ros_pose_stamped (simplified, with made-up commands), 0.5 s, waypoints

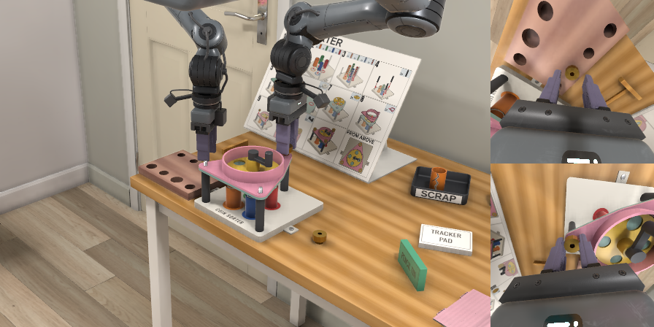R 307 0 114, 0 0 -100, -96 -27 0, 28. L 248 205 47, 0 0 -100, 87 49 0, 42. Base. Camera -777 -927 770, 64 63 -44, 70 -71 2
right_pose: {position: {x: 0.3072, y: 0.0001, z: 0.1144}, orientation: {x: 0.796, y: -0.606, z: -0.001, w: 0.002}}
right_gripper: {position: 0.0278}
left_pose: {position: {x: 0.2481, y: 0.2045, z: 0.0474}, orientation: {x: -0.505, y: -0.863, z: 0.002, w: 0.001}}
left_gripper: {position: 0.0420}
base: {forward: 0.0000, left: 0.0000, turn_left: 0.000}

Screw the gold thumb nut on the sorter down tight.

right_pose: {position: {x: 0.3063, y: 0.0009, z: 0.1133}, orientation: {x: 0.358, y: -0.934, z: -0.002, w: 0.001}}
right_gripper: {position: 0.0000}
left_pose: {position: {x: 0.2479, y: 0.2049, z: 0.0476}, orientation: {x: -0.505, y: -0.863, z: 0.002, w: 0.001}}
base: {forward: 0.0000, left: 0.0002, turn_left: 0.000}
